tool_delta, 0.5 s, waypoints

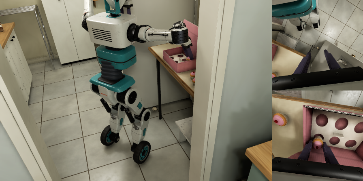R 319 747 1470, 34 94 4, -29 7 95, 43. L -130 560 1858, 0 100 0, -80 0 60, 55. Base. Camera 1679, -5 56 83, 100 9 0

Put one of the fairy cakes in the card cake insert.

R508502522500500500515 L500500500 B500500500
